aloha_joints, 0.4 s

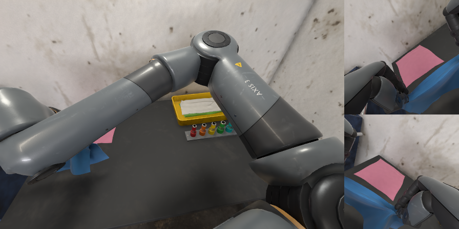R joints 105 29 -79 117 71 -97 123, 453 131 988, 3 5 -100, 97 -23 1, 0, tips 14 39 121, 24 48 124, 6 54 123, -13 47 121. L joints 9 61 13 134 66 -91 26, 492 308 982, 0 -5 -100, -97 23 -1, 0, tips 17 -36 123, 24 -49 124, 6 -44 123, -13 -48 121. Torso joints 552. Base. Camera 127 -32 1313, 68 -28 -68, -38 -92 0
[0.161, 1.056, 0.224, 2.336, 1.154, -1.582, 0.446, 0.00, 0.017, -0.036, 0.123, 0.024, -0.049, 0.124, 0.006, -0.044, 0.123, -0.013, -0.048, 0.121, 1.831, 0.507, -1.385, 2.036, 1.233, -1.690, 2.148, 0.00, 0.014, 0.039, 0.121, 0.024, 0.048, 0.124, 0.006, 0.054, 0.123, -0.013, 0.047, 0.121, 0.552, 0.000, 0.000, 0.000]

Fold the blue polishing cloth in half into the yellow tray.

[0.165, 1.059, 0.218, 2.335, 1.154, -1.582, 0.449, 0.00, 0.022, -0.067, 0.108, 0.022, -0.030, 0.115, 0.006, -0.038, 0.119, -0.013, -0.048, 0.121, 1.829, 0.511, -1.385, 2.039, 1.232, -1.689, 2.147, 0.00, 0.021, 0.064, 0.109, 0.022, 0.029, 0.114, 0.006, 0.049, 0.120, -0.013, 0.048, 0.121, 0.552, 0.000, 0.000, -0.017]
